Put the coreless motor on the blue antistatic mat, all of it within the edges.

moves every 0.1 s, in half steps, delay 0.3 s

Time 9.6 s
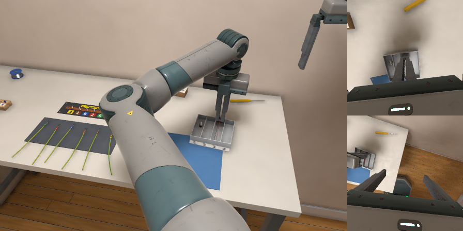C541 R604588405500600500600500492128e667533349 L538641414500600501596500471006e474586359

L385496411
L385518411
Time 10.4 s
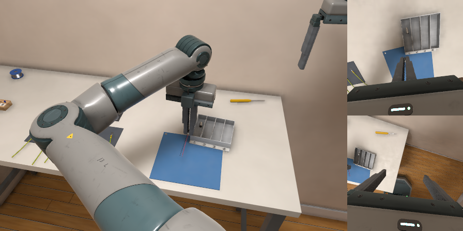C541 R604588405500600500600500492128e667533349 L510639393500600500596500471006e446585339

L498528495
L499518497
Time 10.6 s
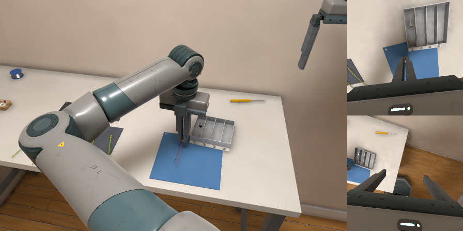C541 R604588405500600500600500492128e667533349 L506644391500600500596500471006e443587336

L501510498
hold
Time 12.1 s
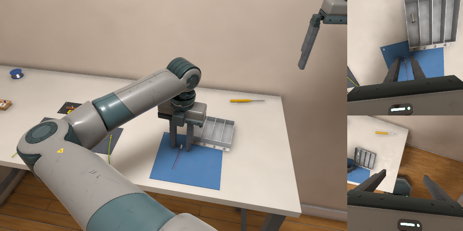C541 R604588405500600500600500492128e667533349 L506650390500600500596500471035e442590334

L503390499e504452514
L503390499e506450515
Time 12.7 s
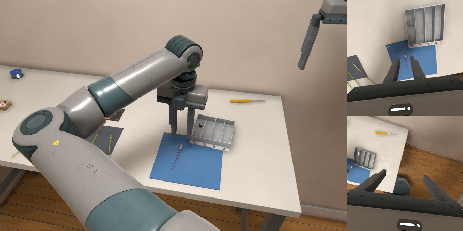C541 R604588405500600500600500492128e667533349 L505634390500600500596500471035e442583336

hold
hold
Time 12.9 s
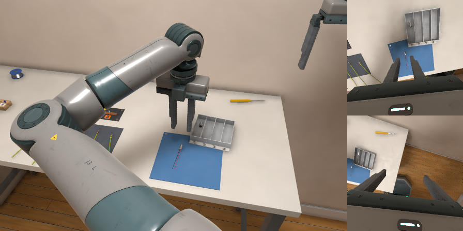C541 R604588405500600500600500493128e667533349 L506628390500600500596500471035e442579336

hold
hold
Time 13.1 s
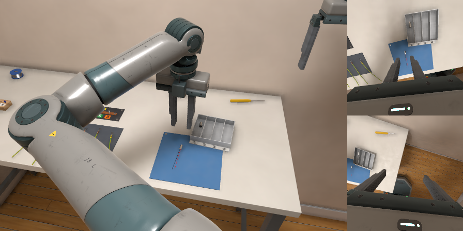C541 R604588405500600500600500493128e667534349 L505626390500600500596500471035e442578337

hold
L504496497
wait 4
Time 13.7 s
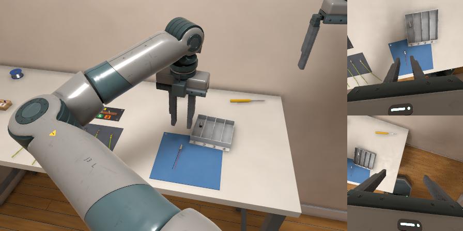C541 R604588405500600500600500493128e667534349 L506626390500600500596500471035e442577337

hold
hold
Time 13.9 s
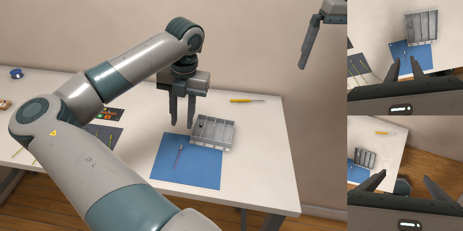C541 R604588405500600500600500493128e667534349 L506625390500600500596500471035e443577337

hold
hold
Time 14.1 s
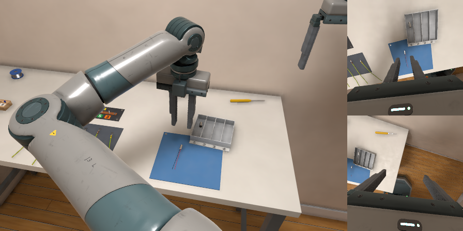C541 R604588405500600500600500492128e667534349 L506625390500600500596500471035e443577337

hold
hold
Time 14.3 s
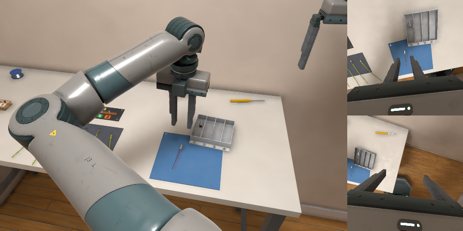C541 R604588405500600500600500492128e667534349 L506625390500600500596500471035e443577337

hold
hold
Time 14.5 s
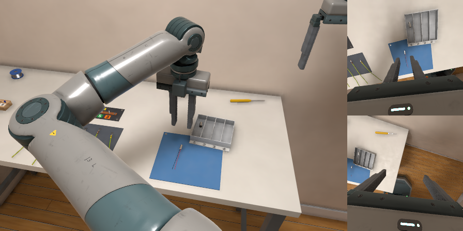C541 R604588405500600500600500492128e667534349 L506625390500600500596500471035e443577337

L501498498
done
